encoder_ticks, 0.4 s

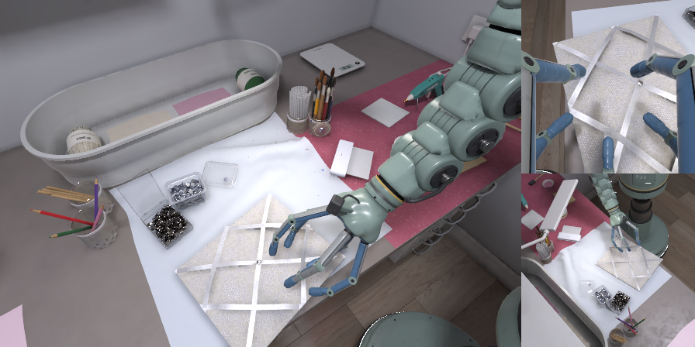R joints 22 26 26 27 80 11 -49, 476 -58 56, 56 44 -70, -9 -81 -58, 91, tips 0 -52 191, 50 -16 192, 31 42 192, -30 41 191, -49 -16 191. Torso joints 257. Camera 473 138 567, 19 -61 -77, -97 -25 -4
2302,2341,2340,2360,2963,2172,1491,91,0,-52,191,50,-16,192,31,42,192,-30,41,191,-49,-16,191,257

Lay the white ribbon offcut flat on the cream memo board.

2261,2341,2347,2357,2984,2176,1497,93,0,-52,191,50,-16,192,31,43,192,-31,43,192,-50,-16,191,257
